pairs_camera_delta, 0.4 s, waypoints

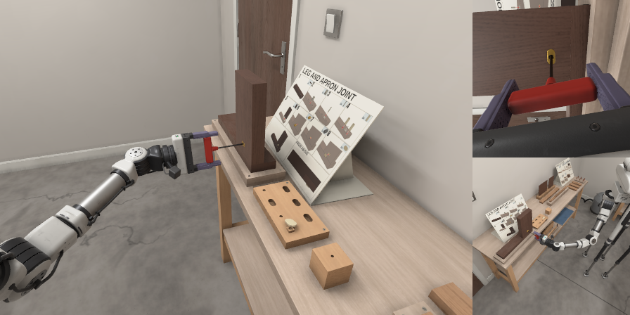R -63 -27 855, 95 -17 25, 7 93 37, 83. Base. Camera 507, -2 -86 -52

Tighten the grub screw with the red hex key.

position x=+0 y=-1 z=+1 rotation rx=+50.4 ry=-8.9 rz=+12.9 grip=-13 | base forward=+0 left=+0 turn_left=+0.0
